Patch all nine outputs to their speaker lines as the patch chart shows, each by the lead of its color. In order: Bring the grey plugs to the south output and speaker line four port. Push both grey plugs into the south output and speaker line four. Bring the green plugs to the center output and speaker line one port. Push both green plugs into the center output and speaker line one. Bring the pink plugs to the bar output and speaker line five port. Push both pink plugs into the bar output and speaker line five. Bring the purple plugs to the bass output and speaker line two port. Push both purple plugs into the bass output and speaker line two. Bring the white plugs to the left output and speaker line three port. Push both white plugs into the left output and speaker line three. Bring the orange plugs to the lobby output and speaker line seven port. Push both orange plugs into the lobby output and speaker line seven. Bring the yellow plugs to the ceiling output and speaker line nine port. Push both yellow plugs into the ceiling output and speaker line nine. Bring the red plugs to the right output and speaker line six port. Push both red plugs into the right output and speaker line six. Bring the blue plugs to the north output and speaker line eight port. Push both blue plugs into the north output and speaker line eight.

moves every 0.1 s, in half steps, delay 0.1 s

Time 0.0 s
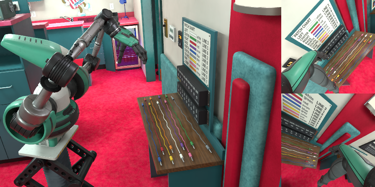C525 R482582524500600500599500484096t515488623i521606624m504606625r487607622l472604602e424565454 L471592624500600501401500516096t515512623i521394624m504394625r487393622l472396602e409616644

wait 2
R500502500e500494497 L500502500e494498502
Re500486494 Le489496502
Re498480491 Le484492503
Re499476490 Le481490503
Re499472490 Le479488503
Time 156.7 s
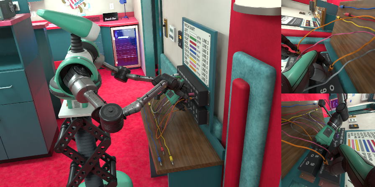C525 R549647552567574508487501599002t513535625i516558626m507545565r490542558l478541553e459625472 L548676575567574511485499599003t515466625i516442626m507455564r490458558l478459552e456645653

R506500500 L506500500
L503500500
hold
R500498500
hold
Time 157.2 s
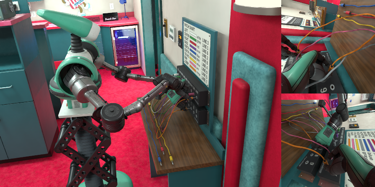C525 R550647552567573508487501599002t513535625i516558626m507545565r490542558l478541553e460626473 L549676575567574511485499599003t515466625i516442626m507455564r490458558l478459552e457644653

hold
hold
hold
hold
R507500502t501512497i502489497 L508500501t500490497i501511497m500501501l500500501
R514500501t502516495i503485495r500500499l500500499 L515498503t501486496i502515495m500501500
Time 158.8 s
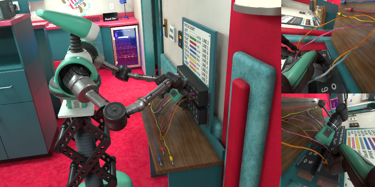C525 R554647552567574508487501599003t515534625i517559626m507545564r490543556l478542551e463626476 L553676576567574511485499599002t517466625i516442626m506456567r490459560l478460554e459643651

Rt499498500i499502500 Lt498506500i499493500
Rt499495499i498505499m500499501r500499502l500499501 Lt499503500i499496500r500500504
Rt500495499i498505499m500498504 Li500499500m500500502l500500502
Rt501497499i499504499m500499503r500498506l501499503 Lt500499500
Rt501500500m500498505r500499504l501498506
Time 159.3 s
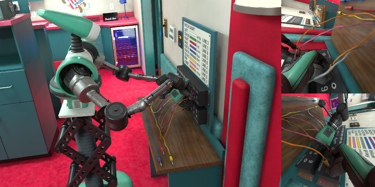C525 R555647552567574508487501599010t514528624i515564626m507543567r490542558l478541552e463626476 L554676576567573511485499599011t515471625i515435626m506457574r490460566l478461559e459642651

R500500500500500497500m500500506 L498500501502500499500
R494502500502500490500r500500502l500500503 L493502501502500490500l501500500
R489504499503500482500i500499500m499501504r500500502l500500502 L486506499503502482500
R485506497502498477500 L479506497503502476500
R486504499503498479500r500500502e472498477 L480504499502502477500
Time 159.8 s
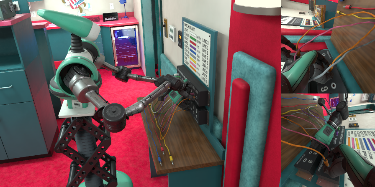C525 R554648552573567509487501599010t515529624i515565625m506543573r490541563l478540558e458627472 L552677576573567511486499599010t515471625i515435626m506457575r490460566l479461560e455646653

R492502499502500487500r500500502l501500501 L489502499501502486500
R497502500500500494500
hold
Rr500499501
hold
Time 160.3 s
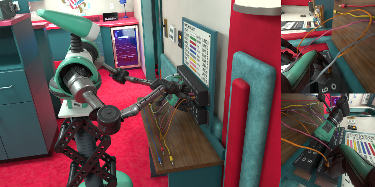C525 R552648552579561510487501599010t515529624i515565625m506543574r490541565l479539559e456627470 L550677575579561511487499599010t515471625i515435626m506457575r490460566l479461560e453648654

R500498500t500503500i500497500 Lt500497500i500503500
Rt500505500i500495500 Lt500494500i500506500
hold
Rt500505500i500495500 Lt500495500i501506500
Rt500499500i500495500 Lt501495498i501506498
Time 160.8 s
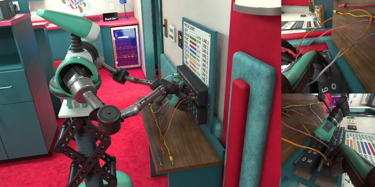C525 R552648552579561510487501599004t515533625i516560626m506543574r490540566l479539559e456627470 L550677575579561511487499599003t515466625i515440626m506457575r490460566l479461560e453648654

Rt500499500i500496500 Lt502483494i503517494m500500497r500500498l500499498
Rt501511496i502490496m500500499r500500499l500500499 Lt503473489i505526488r500500497l501500497
Rt503523492i504482492m500500497r500500497l500500497 Lt503470487i505529486m500500497
Rt504531487i505475487 Lm500500497r500500497l501500497
R504498499t503529488m500500497r500500497 L504500502m500500497r500500497
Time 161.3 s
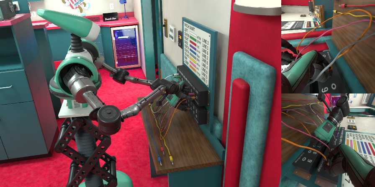C525 R553648552579561510487501599000t515535624i518557625m506543572r490540563l479539557e456627470 L550677576579561511486499599000t515464624i517442625m507457571r490460563l479461557e453648654

R511498498503500500500t502520493i501481492m501500497r500500497l501501498 L508500503m500500497l500500498
R517496498t502516495i502485494m501500497l501501498 L514500504m500500497r500500497l500500498
R523498499t502520493i503483493m500500497r500500497l501501498 L520502504
R527498498t502523491i504480491m500500497r500500497l500500498 L522502507m500500497r500499497l500499498
R527500498t501525490i504478490m500500497l500500498 L525502508
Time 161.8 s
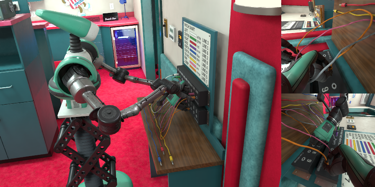C525 R554648552578561511486500599001t517535624i516557625m506544567r491540560l479540554e457627472 L551676576579561511487500599000t516464624i517442626m507456567r490460559l479460553e454647654

R530500498t501528488i505475488m500500497r499501498l500500498 L525502508m500500497r500499498l500499498
R531500497t500528488m500500497r499501498l500501498 L528504508
R529500496m500501498 L526504506
R524500498t500527488m500501498r500501499l500501499 L522502507m500499499r500499499l500499499
L518502506
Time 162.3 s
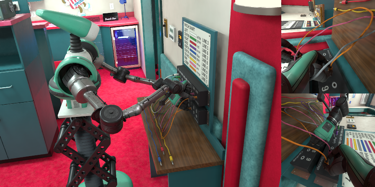C525 R556648552578561511486500599001t517535624i516557625m507545564r490541557l478541552e459628473 L554676576579561511487500599000t516464624i517442626m507456564r490459557l478459551e455646653

L514504504
R511500498r500502499 L508504501m500499499r499499499
R506500500 L503504500
R503500500 L499504498
R502500499 L499504498
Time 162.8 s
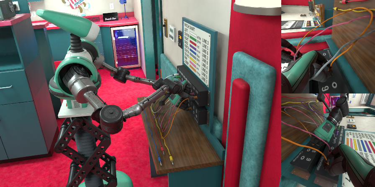C525 R556648552579561511487500599001t517535624i516557625m507545563r490543556l478542551e458628473 L553676576579560511486499599001t515464624i517442626m507455562r490457556l478459551e455646653

R504500499
R507498499 L503502500
R507498499 L506502500500500500500
Rt500527488
hold
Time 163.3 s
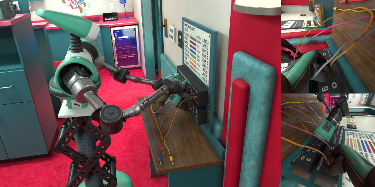C525 R556648552579561511487500599001t516535624i516557625m507545563r490543556l478542551e458628473 L553676576579560511486500599001t515464624i517442626m507455562r490457556l478459551e455646653

hold
Rt499514495i502487495 Lt503475489i503525488m500501501r500500501l500500501
Rt501500500i500499500 Lt502488495i501513494m500502504r500501502l501501503
Rt500499500i500501500 Lt501503499i499498499m500500506r500502507l501502507
Rt500499500i500502500 Lt500508500i498493500m500501507r500501505l500501505
Rt500498500 Lt500508501i498492500l500501503
Ri500502500 Lt500507501i498493500m500500503r500500502l500500502
Rt499495500i499506500m500499504r500499504l500499501 Lt500503500i499498500m500500502
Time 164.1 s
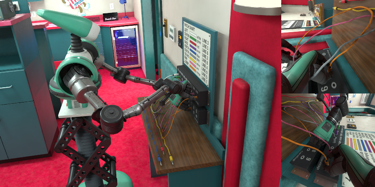C525 R557648552579561511487500599005t517532624i516560625m507545563r490543556l478542551e458628473 L554677576579560511486499599011t515471624i515435625m507457570r490459562l478460557e455646653

Ri499507500l501498505 Lt501500500m500500502r500500502
Rt498497500i499504500m500499508r500498507l500499504 Lt500499500m499500502r500500502l501500501
Rl500499503 Li500501500m499500502
Rr500500503l500500502 Ll501500501
Rm500500502r500500502 Lr500501501
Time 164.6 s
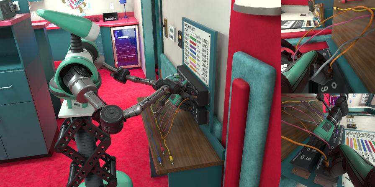C525 R557648552579561510487500599012t515528624i515566625m507543571r490541563l478540556e458628473 L554677576579560511486499599012t515472624i515434625m506457573r490459565l479461559e455646653

R497498500m499500502r500500502l500500502 L497496500m500500501
R494494500m499500502 L494492500
R486486499m500500502r500500502l500500502 L486484499
R474476501r500499501 L475472498
R456470504 L461458497
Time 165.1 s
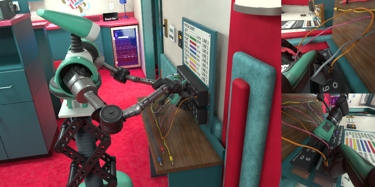C525 R555646552579561510487500599012t515528624i515566625m506543573r490541566l478540558e457626471 L552674576579560511486500599012t515472624i515434625m506457574r490460566l479461559e454647654

R437468504m500501501l501499501 L445446495
R427470505501502502500 L431438491
R429480503501508502500 L423430490
R442494497500516503500 L421432497500496500500
R461506489501524504500 L426440509500492500500
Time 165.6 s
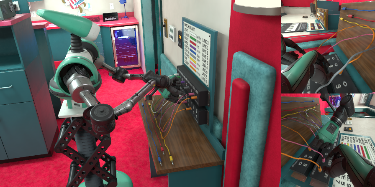C525 R538640553579561507491500600012t515528624i515566625m507544574r490540566l479539560e448620463 L535658574579560511486500599012t515472624i515434625m506457574r490460566l479460559e450648660

R480512483503530503500 L440454528500486503500
R491518481503534503500 L458472552500480503500
R496522477501538504500 L473490576498472504500
R498524476501538504500 L485502595498464504500
R499524477501538504500 L491510606498462504500
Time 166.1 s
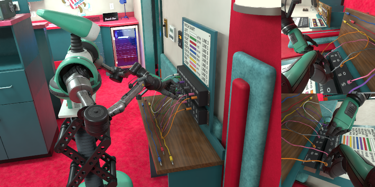C525 R534644546575564484522498598012t515528624i515566625m507544574r490540566l479539560e445622462 L522650587575562524469501595012t515472624i515434625m506457574r490460566l479460559e443650668

R499524477501538504500 L492512610498460504500
R499524474501538504500 L493512612498460504500
R498524476501538504500 L495512610498460504500
R499522477501538504500e513524518 L495512610498460504500e464488541
R500524476500538506500 L493512612498460504500
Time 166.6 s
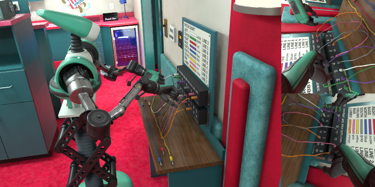C525 R533651539563567461554498584012t515528624i515566625m507544574r490540566l479539560e447630466 L519653617561565546438502578012t515472624i515434625m506457574r490460566l479460559e431649680

R501526473498536504500 L493510612498460504500
R496528471500536503500 L495510610497460505500
R490534464500536503500 L492514604497462505500
R482544455500534503500 L487520598498462504500
R474554443501532502500 L478530582500462503500
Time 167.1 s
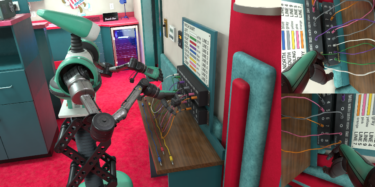C525 R531659529544569443579500562012t515528624i515566625m507544574r490540566l479539560e447635469 L516656646539568562415501552012t515472624i515434625m506457574r490460566l479460559e421645688

R467562434500530500500 L469546562500462503500
R463568429498528501500 L458564537501462502500
R461570428498528501500 L446580515501462502500
R465570429500528500500 L443588502501464502500
R470570438500528500500 L446590496501464502500e480534470
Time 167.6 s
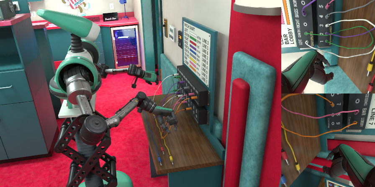C525 R521677511527570434593500538012t515528624i515566625m507544574r490540566l479539560e437633463 L505672658514569571402500520012t515472624i515434625m506457574r490460566l479460559e413650686

R482570455500528500500 L461586494501466502500
R496568474498526501500 L479582491501470502500
R508564491498522501500 L495574491500474500500
R517554504500520500500 L508562491500480500500
R518542508500516500500 L513546494500486500500
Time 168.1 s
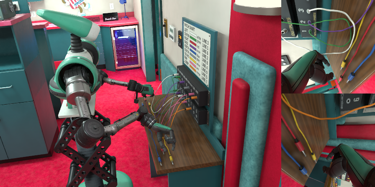C525 R518695502510570429599501515012t515528624i515566625m507544574r490540566l479539560e436643470 L497694657494569572400500492012t515472624i515434625m506457574r490460566l479460559e413659675

R512528508500508500500 L510530496500490500500
R505514506500504500500 L506516498500494500500
hold
R500500500
hold
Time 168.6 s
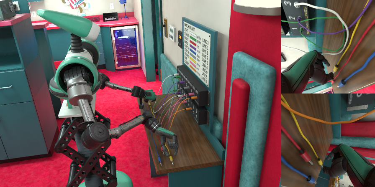C525 R520700504506570429600501509012t515528624i515566625m507544574r490540566l479539560e438647474 L499700656489569572401500485012t515472624i515434625m506457574r490460566l479460559e415661672

hold
R503506500499498498500 L501506502
R503514500 L504512502
R501520502500498500500 L505518503
R501522502 L504520502
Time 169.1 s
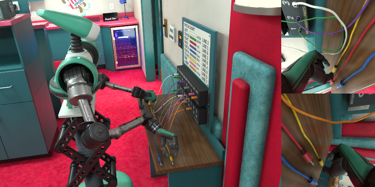C525 R521703504507570428599501510012t515528624i515566625m507544574r490540566l479539560e438647474 L500702657489569572401500485012t515472624i515434625m506457574r490460566l479460559e415661671

R500520500500498500500e504500502 L503520500
R498518501 L500520500
R497512500 L497514500
R494508500 L494508500
R494504500
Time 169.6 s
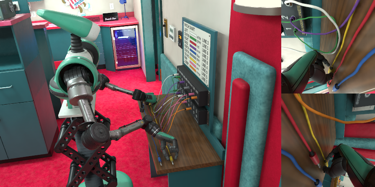C525 R521707504507569428599501511012t514528624i515566625m507544574r490540566l479539560e438648475 L500706656490569572401501485011t513471624i515434625m506457574r490460566l479460559e414662670

R496504498 L494506502t502501501
Rt501499500
Lt503503501
Rt501502500i500497500 Lt502500501i500504500
Rt501504500i501495500 Lt502497500i501505500
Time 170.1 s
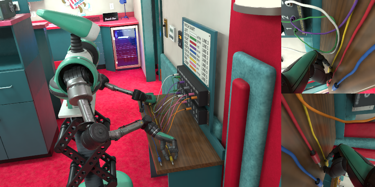C525 R520707504508569428599500511012t514529624i515567625m507544574r490540566l479539560e437648474 L500706656490569572401501485010t513470624i515433626m506457574r490460566l479460559e414662670

Lt502496500i501506500
Rt501504500i501493500 L497506503t502495500i501507500
Rt501504500i501493499 Lt501496500i501507499
R497504500i501492499 Lt500496500i501509499
Rt500504500i501491499 Lt500496500i501509499
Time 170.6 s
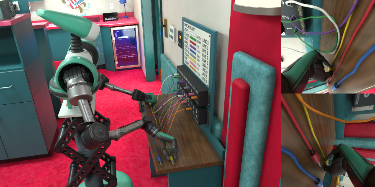C525 R520706504508569428599500511004t515534624i515563626m507544574r490540566l479539560e437648474 L500706656490569572401501485003t515465624i515437626m506457574r490460566l479460559e414662670

Rt500504500 Lt500496500i501509499
Rt500502500i501492499 Lt501496499i502509498
Rt501504499i501492498m500500499 Lt501489497i502515496m500500498r500500498l500500498
Rt501509497i502487495m500500497r500500498l500500498 Lt502484495i504521493m500500497r500500497
Rt502514495i503482493r500500497 Lt502484494m500500497l501500497
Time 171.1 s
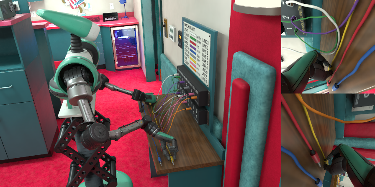C525 R520706504508569428599500511001t515536624i515560626m507544573r490540566l479539559e437648474 L500706656491569572401501486000t515462625i515439627m506457573r490460564l479460558e414662670

Rm500500497l501500497 L496506501m500500497r500500497
R497500500t502514495m500500497r500500497l501501497 L497502500t502484494i503521492m500500497r500500497l501499498
R497494500m500500497r500500497 L497498500m500500497l500500498
R500484500m500500497r500500497l500500498 L497486500m500500497r500500497l500500498
R500472500t501509497i502488496m500500497r500500497l500500498 L498472501t501488496i503515495m500500497l500500498
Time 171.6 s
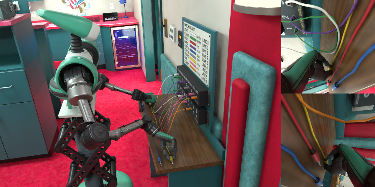C525 R520705504507570428599501511001t515536624i516559626m507544569r491540561l479540555e437647474 L499704656490569572401500486000t515463625i515440627m506456568r490460560l479460555e414662671

R500462500t500506499i501491498m500500497l500500498 L498462501t501491498i502511497m500500497r500499497l500499498
R500458500m500500497r500501498l500501498 L500458500m500500497l500499498e509492511
R502470499t501507498i501492498 L500472500m500499498
Rr499502499l500501499 L501490502t500490497r500498500
hold
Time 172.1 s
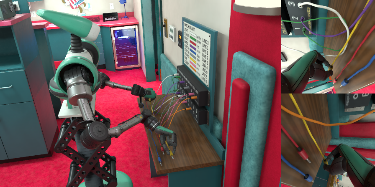C525 R520697504507570429599501511002t515535625i516559626m507544565r490541558l479540553e438645472 L499697656490569572401500486002t515464625i516441627m506455565r490459558l478459552e415661673

hold
hold
hold
hold
hold
R489498499500496500500 L489496499500504500500
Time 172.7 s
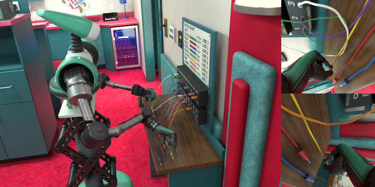C525 R520698504507570429599501511002t515534625i516559626m507544565r490542558l479541552e438645472 L499697657490569572401500485002t515464625i516441627m506455564r490458558l478459552e415661673

R475494498500492500500 L475492498500508500500
R455486497500484500500 L458488494500516500500
R443480499500478500500 L450480491500524500500
R447472509500470500500t501509497 L454472487500530500500
R459466522500466500500t501511497i502490497r500501499 L468466485500534500500t501489497i502513496
